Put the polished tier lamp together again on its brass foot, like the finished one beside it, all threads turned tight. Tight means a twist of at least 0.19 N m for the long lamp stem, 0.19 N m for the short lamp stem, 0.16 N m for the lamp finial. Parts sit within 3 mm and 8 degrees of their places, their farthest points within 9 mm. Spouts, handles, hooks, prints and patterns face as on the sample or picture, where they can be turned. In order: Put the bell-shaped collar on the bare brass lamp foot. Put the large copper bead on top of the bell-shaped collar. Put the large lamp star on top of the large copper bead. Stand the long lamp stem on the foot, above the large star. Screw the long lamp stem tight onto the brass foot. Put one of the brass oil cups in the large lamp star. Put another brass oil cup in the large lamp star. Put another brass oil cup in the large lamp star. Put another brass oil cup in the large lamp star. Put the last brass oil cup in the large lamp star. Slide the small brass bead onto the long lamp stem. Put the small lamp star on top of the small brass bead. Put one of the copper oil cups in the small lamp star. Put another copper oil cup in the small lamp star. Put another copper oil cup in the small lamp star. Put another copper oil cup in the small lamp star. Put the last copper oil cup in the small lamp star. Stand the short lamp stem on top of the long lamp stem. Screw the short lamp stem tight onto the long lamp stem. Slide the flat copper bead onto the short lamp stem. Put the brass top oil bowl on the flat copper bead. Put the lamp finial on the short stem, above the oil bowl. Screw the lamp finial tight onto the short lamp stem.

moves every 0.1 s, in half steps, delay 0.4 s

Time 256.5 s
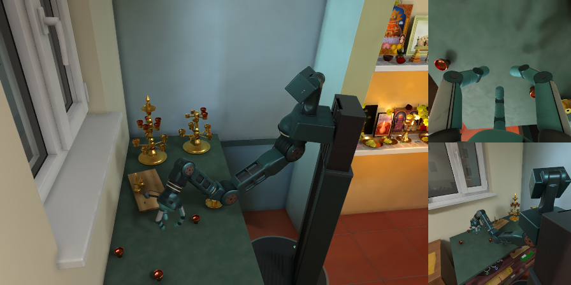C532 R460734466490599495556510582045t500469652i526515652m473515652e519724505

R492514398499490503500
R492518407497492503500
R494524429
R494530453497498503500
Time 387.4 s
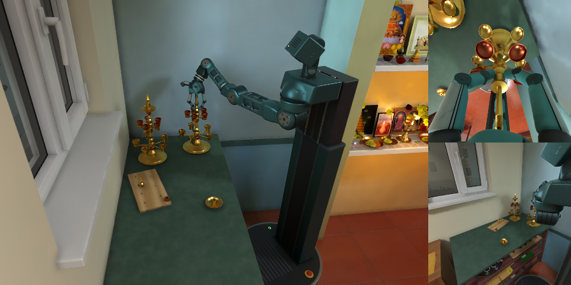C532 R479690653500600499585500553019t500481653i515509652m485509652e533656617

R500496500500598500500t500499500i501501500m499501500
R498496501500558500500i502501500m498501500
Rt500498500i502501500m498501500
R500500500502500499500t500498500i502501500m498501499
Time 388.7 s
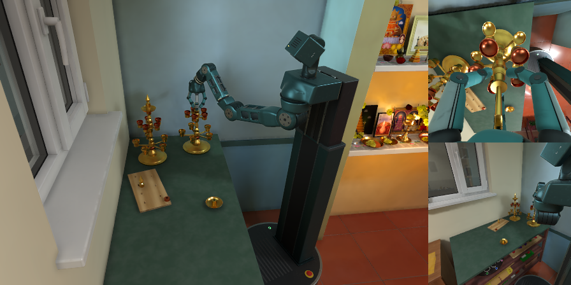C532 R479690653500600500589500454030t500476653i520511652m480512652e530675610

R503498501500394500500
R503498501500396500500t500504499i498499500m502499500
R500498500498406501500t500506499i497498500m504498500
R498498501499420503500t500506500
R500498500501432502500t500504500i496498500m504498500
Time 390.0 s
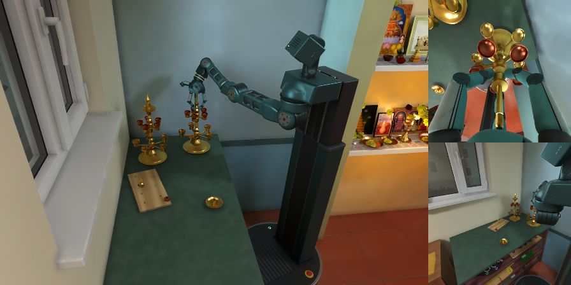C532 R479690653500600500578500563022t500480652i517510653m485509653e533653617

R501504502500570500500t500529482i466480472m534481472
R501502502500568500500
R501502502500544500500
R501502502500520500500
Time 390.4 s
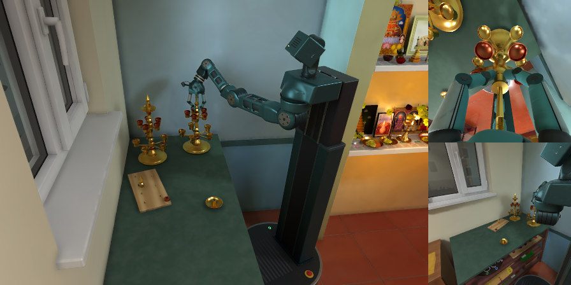C532 R479691653500600500588500548016t500484651i515508651m487508651e533660616

hold
hold
hold
R501496502t500515492i480489488m519489488
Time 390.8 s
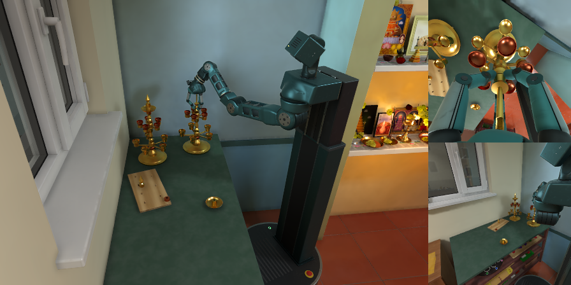C532 R479691653500600500600500508015t500484651i515508651m487508651e533670614

R501492502t500499500i499500500m501500500
Ri501500500m499500500
Rt500499500m499500500
Rt500500499i501501499m500500499
Rt500499499i502501500m499500499
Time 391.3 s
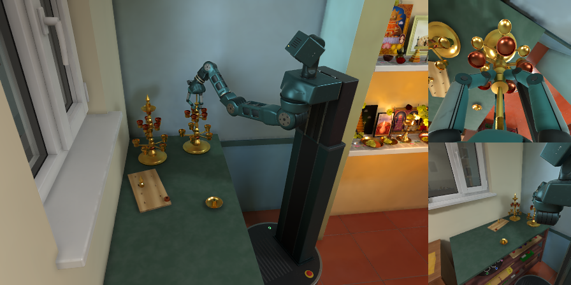C532 R479691653500600500600500507016t500484651i515509651m486508651e533670614

Rt500492499i508505500m492504499
Rt500488500i509505501m489506500
Rt500491501i507504501
Rm495503501
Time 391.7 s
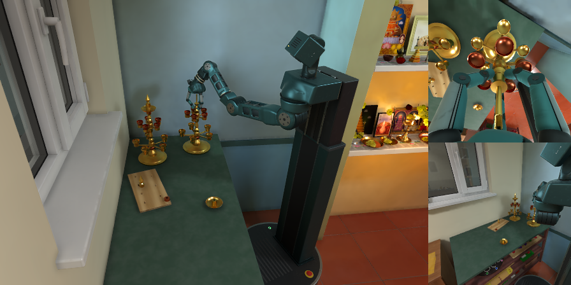C532 R479690653500600500600500505022t500480652i517510651m484509652e533670614

Ri502501501
Rm500500501
hold
hold
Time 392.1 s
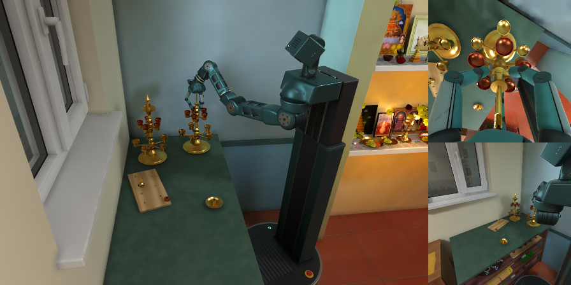C532 R479690653500600500600500505043t500470652i525514652m474515652e533670614

hold
R502484499
R500462500
R500432500
R499410498t500503500i498499500m502499500
R501402497t500505499i493496498m507496498
R498408494t500502500i498499500m502499500
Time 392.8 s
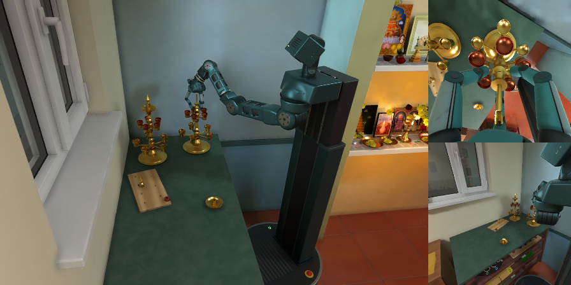C532 R479688653500600500600500505044t500470652i526515652m473515653e533669614

R488428485500496500500t500506498i493496497m508496497
R473452470500492500500t500499501i502501501m498501501
R457480450500488500500
R446502433502484499500t500497501
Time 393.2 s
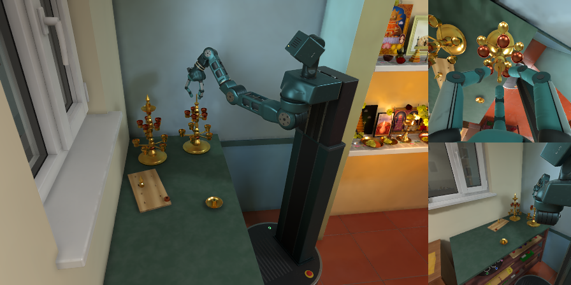C532 R479670653500600500600500505037t500473652i522513652m477513652e532655615

R441522420502482499500
R441532416500482500500
R445540414498480501500
R449544413500480500500
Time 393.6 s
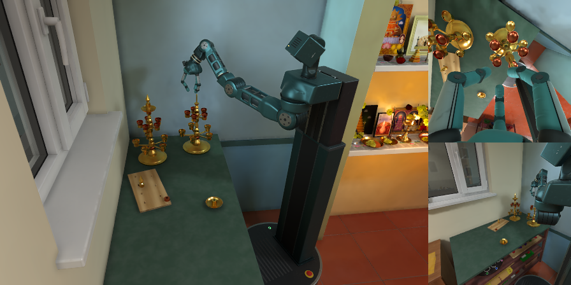C532 R472661646500600500599500512037t500473653i523513652m477513652e529643612

R453550413500482500500
R457552412500482500500
R461554412498482501500
R465556411498482501500
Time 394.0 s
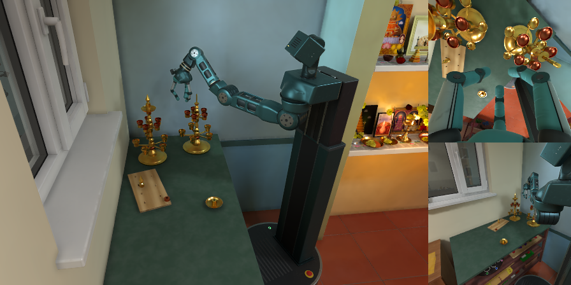C532 R461669628500600500597500525039t500472652i523514652m476514653e520651603

R470558411500484500500
R474558411500484500500
R478560410500482500500
R480560411500482500500
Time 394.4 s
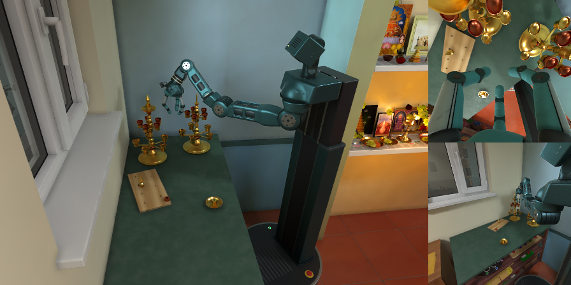C532 R452680609500600500593500538039t500472652i523514653m476514653e514662593

R484562410500484500500
R489562410498484501500
R493564410498482501500
R495564410500482500500
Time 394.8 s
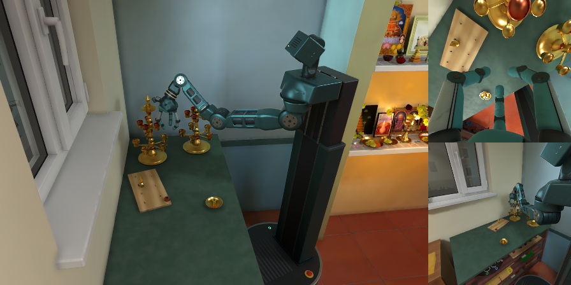C532 R447692590500600500587500549039t500472652i523514653m476514653e511673582

R499564410500484500500
R503564409500484500500
R506564412500484500500
R509564413500484500500
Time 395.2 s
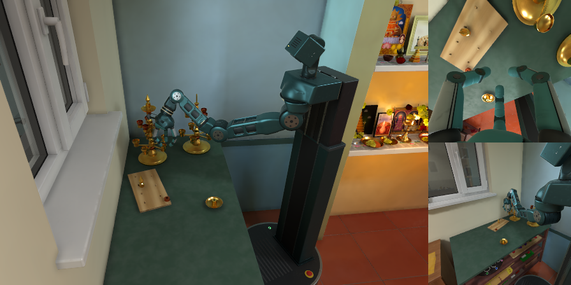C532 R445706571500600500580500560039t500472652i523514653m476514653e512684571

R511566412498482501500
R513566413498482501500
R516564419499484498500
R517562427500486500500
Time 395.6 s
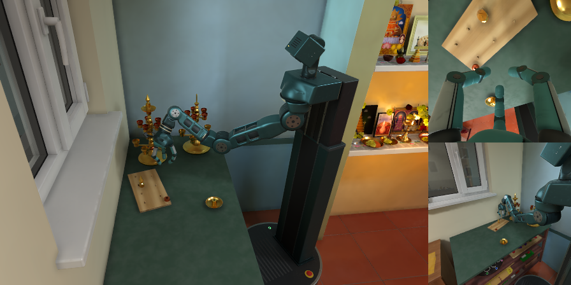C532 R445719553500600501573500569039t500472652i523514653m476514653e514693560

R512558444500490500500
R511550461500492500500
R505538481
R502528493
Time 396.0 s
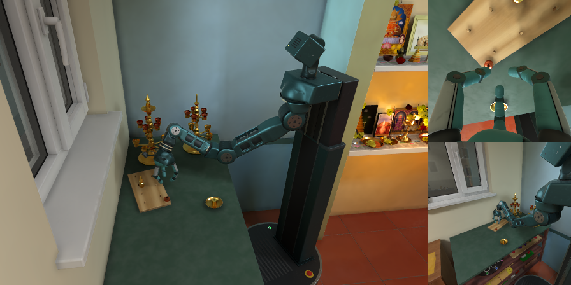C532 R448733535501600500564499577039t500472652i523514653m476514653e519701551

R500516500
hold
hold
hold
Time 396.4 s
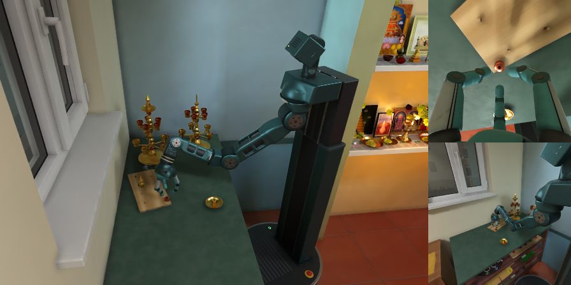C532 R450742528500600501560499580039t500472652i523514653m476514653e523706546

hold
hold
hold
R499498503
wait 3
R500514500
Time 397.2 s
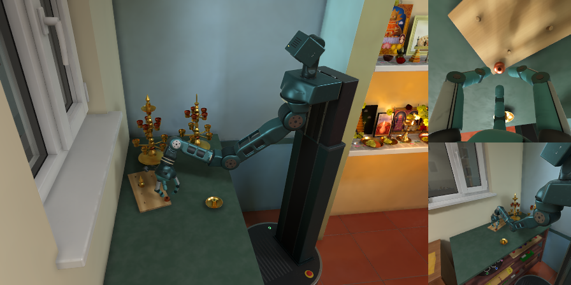C532 R450744528500600500560499580039t500472652i523514653m476514653e523707546

R500528500498500501500
R501536502
R501536502t500503500i498499500m503498500
R500532500t500508500i493496500m508496500
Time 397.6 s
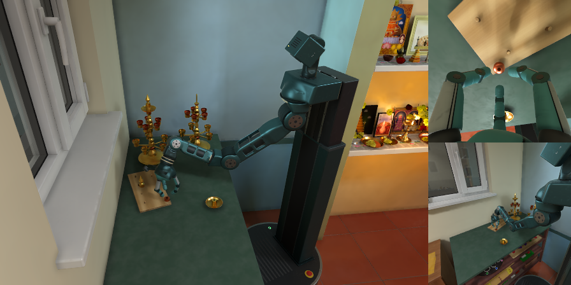C532 R450744528500600500560500580039t500472652i523514653m476514653e523706547

R500526500t500502499i498499499m502499499
R500514500t500505498i492495497m508496497
Rt500503500i497498500m503498500
Rt500503501
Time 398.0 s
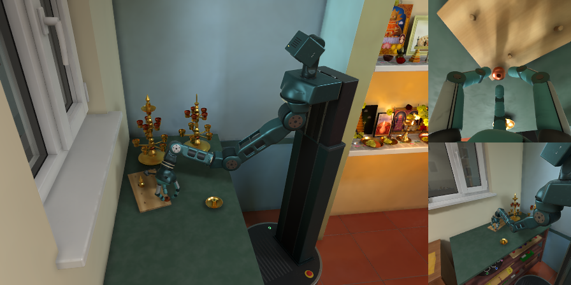C532 R450751528500600500560500580036t500474652i523513653m477513653e524708547

Rt500499500i500500501m500500501
Rt500504497i493496496m507496496
Rt500509495i487493492m513493492
Rt500511495i486492492m514492492
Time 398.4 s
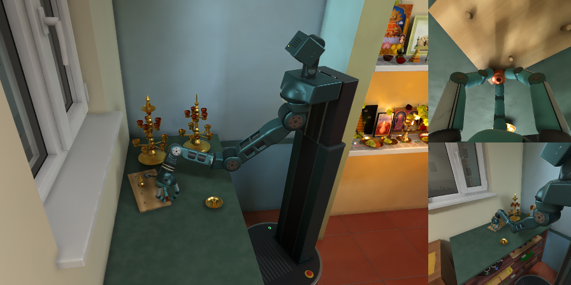C532 R450754528500600500560500580025t500479652i517510652m482510652e525709547

hold
R500496500i488493494
R499480503
R500460511500502500500
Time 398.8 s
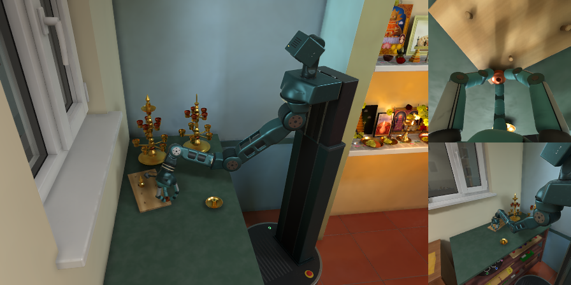C532 R450754528500600500560500580022t500479651i516509651m484509651e525709547

R500442532500506500500
R502430555500510500500
R503422574500514500500
R504420582500516500500
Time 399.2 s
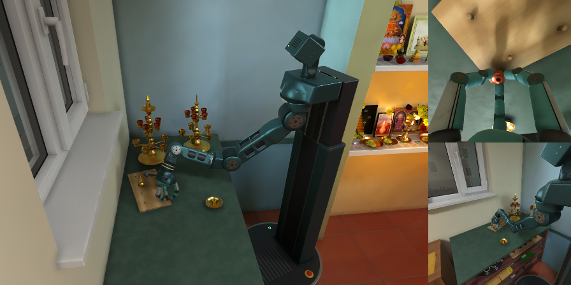C532 R450751529500600500560500580022t500479651i516509651m484509651e525709547

R506422586499518498500
R508426587501518497500
R508426587502518499500
R509428589500518500500
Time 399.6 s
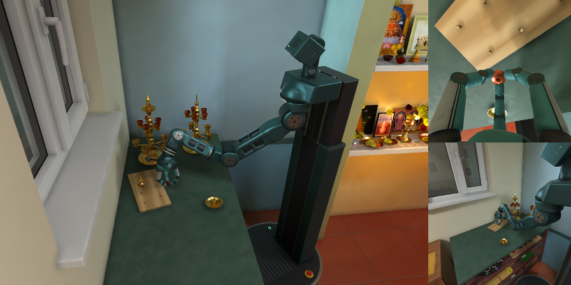C532 R450736541499600500566501575022t500479651i516509651m484509651e523707552

R511428590500518500500
R514430591500518500500
R516430590500518500500
R516432590501518497500
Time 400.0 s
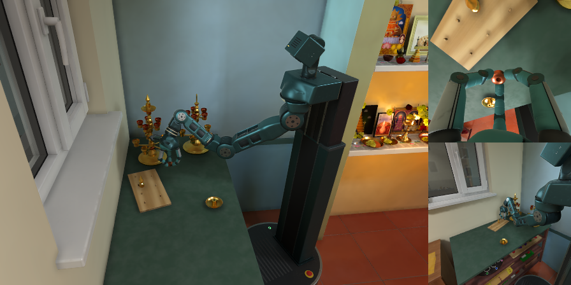C532 R452721559500600500576500565022t500479651i516509651m484509651e519701561

R518432590501518497500
R520432591500518500500
R522434590500518500500
R522434590502518499500
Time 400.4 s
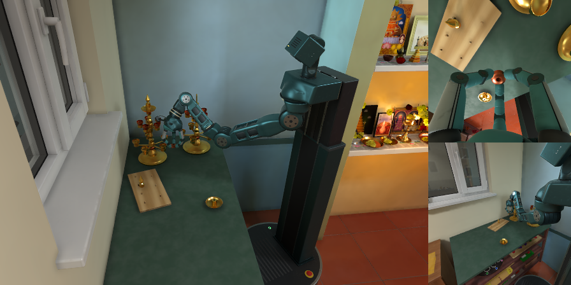C532 R454706579499600499584501555022t500479651i516509651m484509651e517694573

R525434591502520499500
R527436590500520500500i489492494m512492494
R529436592500518500500i489492494m512492494
R531436591500518500500i489492493m512492493
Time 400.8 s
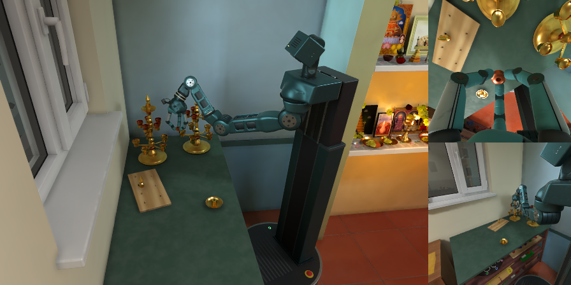C532 R459692598500600499590500543022t500479651i516509651m484509651e516683585

R534438592500518500500i489492494m512492493
R535440589503518501500i489492494m512492493
R537442591503518501500i489492494m512492493
R537444591500518500500i489492494m511492493
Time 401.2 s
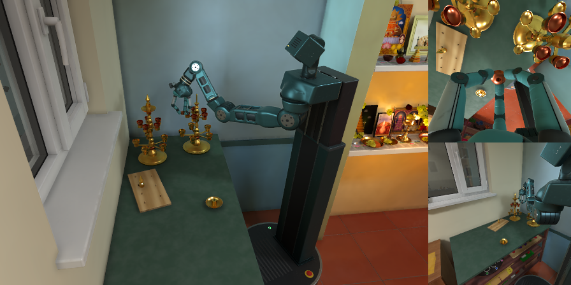C532 R464678617500600499595500530022t500479651i516509651m484509651e518670596

R539450588500518500500i489492494m511492493
R538460580503516501500i489492494m511492494
R531482563503512501500i489492494m511491494
R521504543500508500500i489492494m511491494
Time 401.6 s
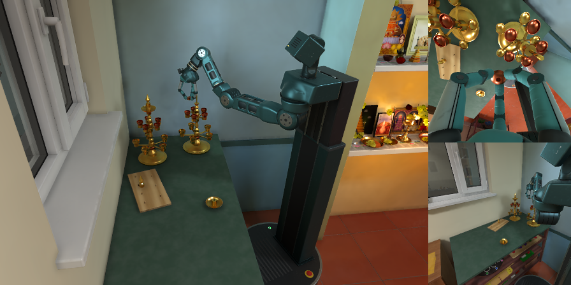C532 R471666637500600500598500517022t500479651i516509651m484509651e524656607

R508520520500506500500i489491494m511491494
R500522506i489491494m511491494
R500516500i489491494m511491494
Ri489491494m511491494
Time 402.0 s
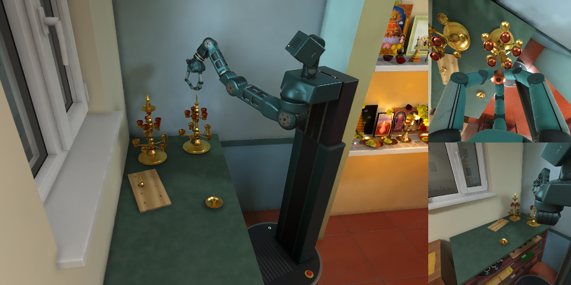C532 R479660652500600500600500507022t500479651i516509651m484509651e531643614

Ri489491494m511491494
Ri489491493m511491493
R499500498i489491493m511491493
Ri489491493m511491493
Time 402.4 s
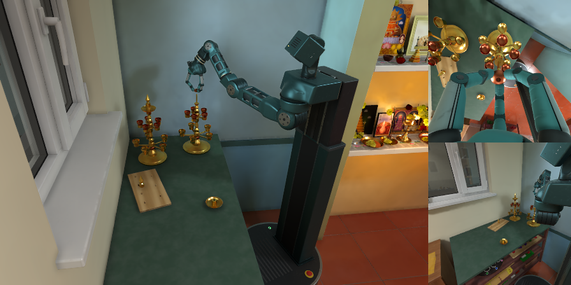C532 R479664654500600500600500505022t500479651i516509651m484509651e532646615

Ri489491494m511491494
Ri489491494m511491494
R500500500i490491494m511491494
R500508500i489491494m511491494
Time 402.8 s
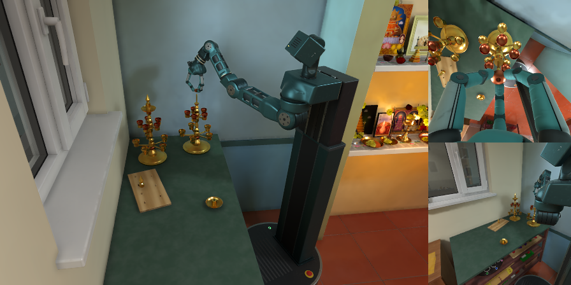C532 R479664654500600500600500505022t500479651i515509651m484509651e532646615

R500518500i489491494m511491494
R500518500i489491493m511491493
R498512501i489491493m511491493
R500510500i489491493m511490493
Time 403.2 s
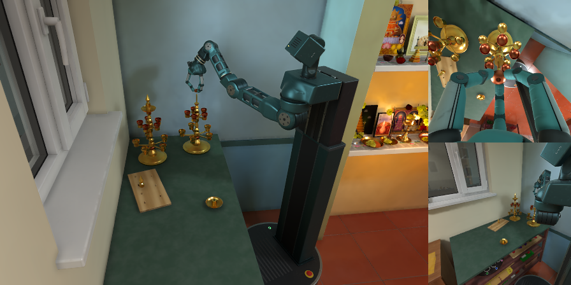C532 R479664654500600500600500505022t500479651i516509651m484509651e532646615

R502510499i490491494m511491494
Ri490491494m511491494
R500502500i490491494m511490494
Ri490491494m511490494
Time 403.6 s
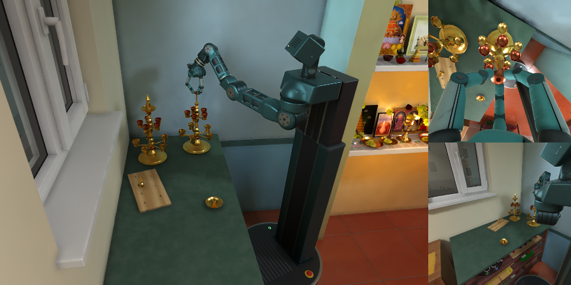C532 R479667654500600500600500505022t500479651i515509651m484509651e532649615

Ri490491494m511490494
Ri490491494m511490493
Ri490491494m511490493
Ri490491494m511490493
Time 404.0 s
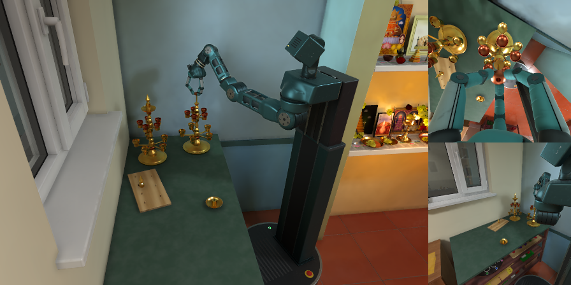C532 R479669654500600500600500505022t500479651i515509651m484509651e532651616

Ri490490494m511490493
R500502500i490490494m511490493
R500516500i490490494m511490493
R500532500i490490493m510490493
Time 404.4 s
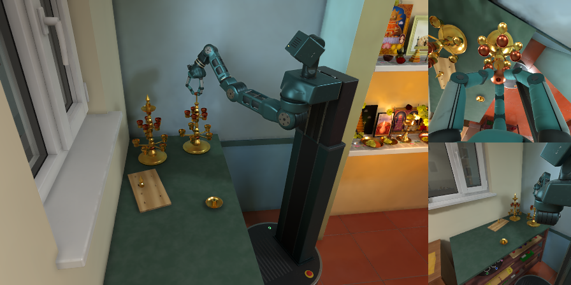C532 R479669654500600500600500505022t500479651i515509651m484509651e532651615

R500548500i490490493m510490493
R500552500t500508497i492493495m508492495
R500544500t500503499i497497499m503497499
R500528500t500499500i501500500m500500501
R500514500t500499500i501501500m499500500
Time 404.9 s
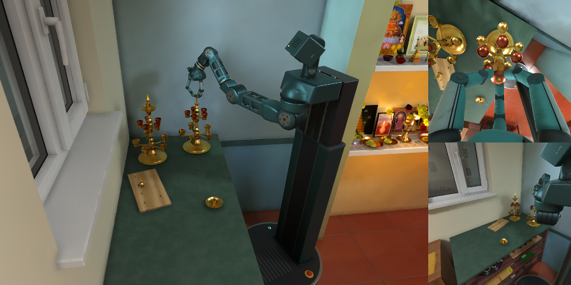C532 R479673654500600500600500505022t500479651i515509651m484509651e532654615

Rt500498500i502501500m499501500
Rt500498500i502501500m498501499
Rt500496500i503501500m497502500
Rt500498500
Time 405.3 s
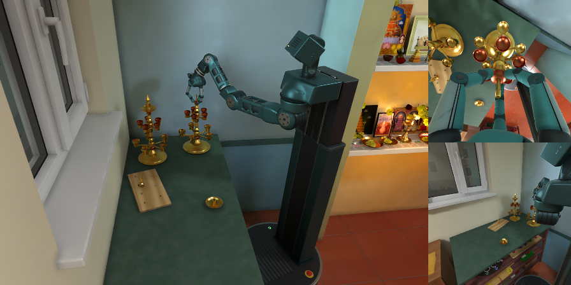C532 R479681654500600500600500505024t500478651i517510651m483510652e532662615

Ri503502500m497502500
Rt500499501i504502501m497502501
Rm497502501
R500496500t500498501
R500480500
